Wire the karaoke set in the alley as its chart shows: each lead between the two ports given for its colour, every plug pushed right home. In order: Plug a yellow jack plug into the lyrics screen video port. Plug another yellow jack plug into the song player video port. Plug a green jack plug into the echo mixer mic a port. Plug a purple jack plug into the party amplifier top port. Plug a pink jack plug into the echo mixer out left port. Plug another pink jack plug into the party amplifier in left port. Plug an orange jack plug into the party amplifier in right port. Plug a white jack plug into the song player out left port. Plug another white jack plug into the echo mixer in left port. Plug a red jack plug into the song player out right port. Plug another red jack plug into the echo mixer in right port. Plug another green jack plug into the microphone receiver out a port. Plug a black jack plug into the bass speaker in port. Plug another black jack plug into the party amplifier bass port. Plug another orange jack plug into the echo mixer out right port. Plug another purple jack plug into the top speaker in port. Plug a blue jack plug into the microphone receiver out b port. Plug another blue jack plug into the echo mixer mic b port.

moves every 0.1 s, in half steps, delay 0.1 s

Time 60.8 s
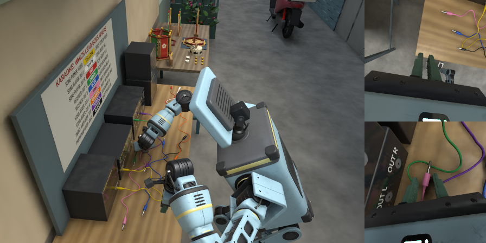C537 R452791559479579558594500535028e512717581 L491724410476597502509500600011e536708348

hold
R496506501500500500500
hold
hold
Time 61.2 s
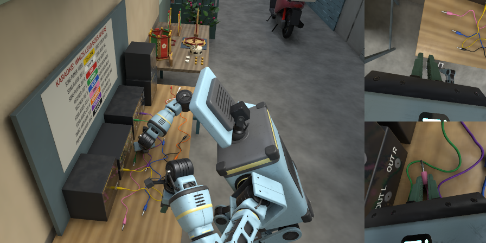C537 R452791559478579558594500535012e511717580 L491724410476597502509500600011e536708348

hold
hold
hold
hold
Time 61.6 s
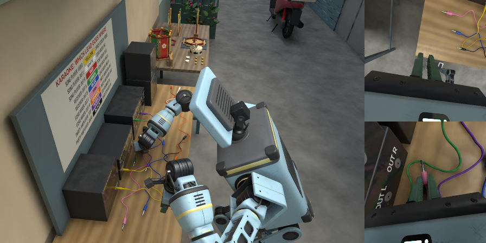C537 R452791559478579558594500535012e511717580 L491724410476597502509500600011e536708348

hold
R514476502
R531446504498498501500
R548432516498492501500e534450550 Le500500500
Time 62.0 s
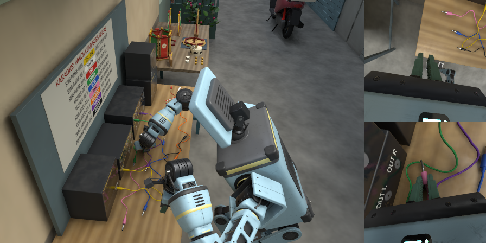C537 R455785559477579557593501536012e514714584 L491725410476597502509500600011e536708348

R563438529500486500500e546450560
R567446541502484499500
R565452551502484499500
R555458564500482500500
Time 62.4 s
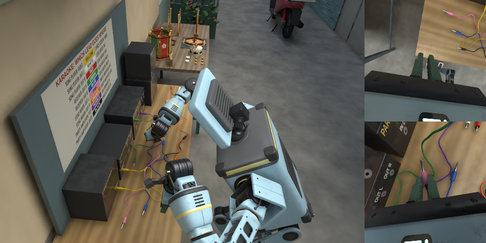C537 R469773568470579554588501547012e526705599 L491724410476597502509500600011e536708348

R545468574500482500500e584488576
R533476586502482499500e592494573
R521482593502480499500e595514568
R519486597502482499500e603540567
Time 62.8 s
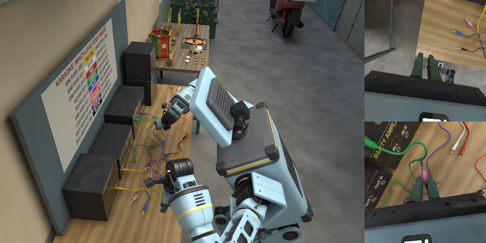C537 R476767586463579549580500560012e546705616 L491725410476597502509500600011e536708348

R517482598500482500500e604542556
R516484599500482500500
R510484598501480502500
R506486599501476502500
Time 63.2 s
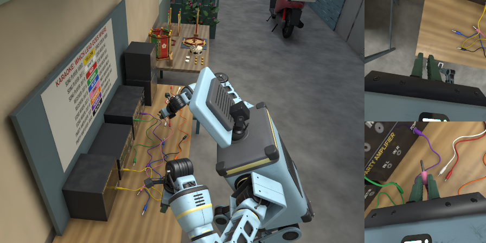C537 R479763608456579543571500571012e568714626 L491724410476597502509500600011e536708348

R501486600500474500500
R499486600500474500500
R496486599503474500500
R495486598503472500500
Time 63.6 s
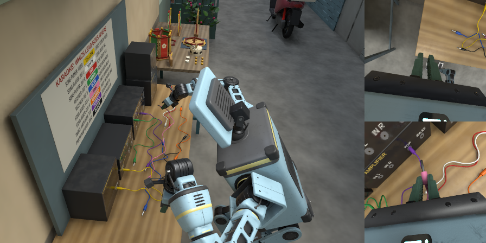C537 R479760630449579534555500583012e582720629 L491724410476597502509500600011e536708348

R496486596501472502500
R495486595500474500500
R492488582500472500500
R481496525501468502500
